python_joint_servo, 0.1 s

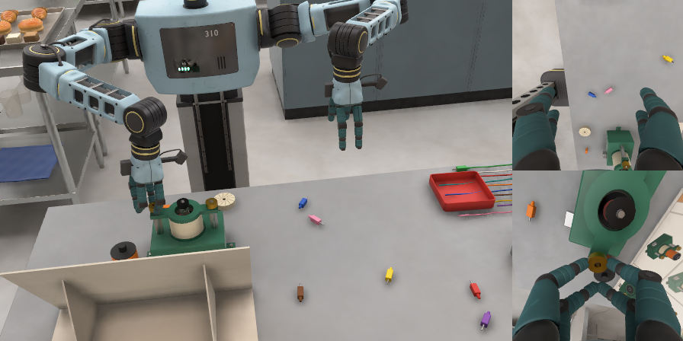R joints 102 28 -106 87 -87 86 -144, 527 -140 156, 6 -16 -98, 93 36 0, 20, tips 19 -18 130, 19 18 130, -19 6 127, -19 -5 127. L joints 135 75 -124 115 -76 94 38, 409 331 236, 0 0 -100, 100 0 0, 112, tips 19 66 131, 19 -66 131, -19 -66 131, -19 66 131. Torso joints 688. Base. Camera 1477 75 885, -82 3 -57, 8 99 -6
right.servo_j([1.772, 0.490, -1.844, 1.518, -1.525, 1.505, -2.508])
right.gripper.move(0.020)
right.move_thumb(0.019, -0.018, 0.130)
right.move_index(0.019, 0.018, 0.130)
right.move_middle(-0.019, 0.006, 0.127)
right.move_ring(-0.019, -0.005, 0.127)
left.servo_j([2.348, 1.300, -2.167, 2.012, -1.331, 1.632, 0.658])
left.gripper.move(0.112)
left.move_thumb(0.019, 0.066, 0.131)
left.move_index(0.019, -0.066, 0.131)
left.move_middle(-0.019, -0.066, 0.131)
left.move_ring(-0.019, 0.066, 0.131)
torso.move(0.688)
base.move(0.000, 0.000, 0.000)

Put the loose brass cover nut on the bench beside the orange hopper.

right.servo_j([1.776, 0.490, -1.841, 1.516, -1.521, 1.511, -2.508])
right.gripper.move(0.005)
right.move_thumb(0.019, -0.002, 0.124)
right.move_index(0.019, -0.005, 0.120)
right.move_middle(-0.019, -0.006, 0.121)
right.move_ring(-0.019, 0.006, 0.121)
